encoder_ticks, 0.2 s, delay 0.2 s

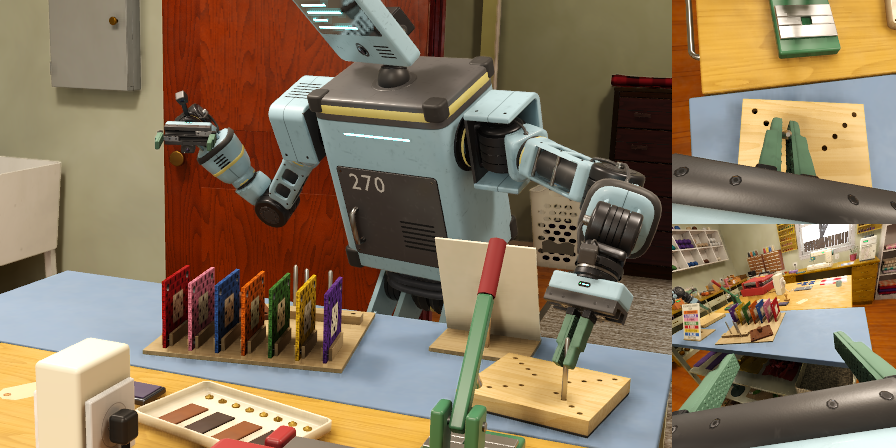R joints -5 33 81 123 -54 87 -41, 257 -479 261, 77 62 -17, 63 -78 1, 110. L joints 91 66 -62 52 -87 58 -26, 612 647 89, 57 -5 -82, -11 -99 -1, 7. Torso joints 436. Base. Camera 1864 1159 548, -79 -58 -20, -60 80 2
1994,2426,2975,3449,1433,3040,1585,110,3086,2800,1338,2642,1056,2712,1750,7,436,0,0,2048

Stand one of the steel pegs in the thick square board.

1994,2427,2974,3451,1432,3038,1586,110,3079,2794,1339,2631,1060,2705,1740,0,436,0,0,2048
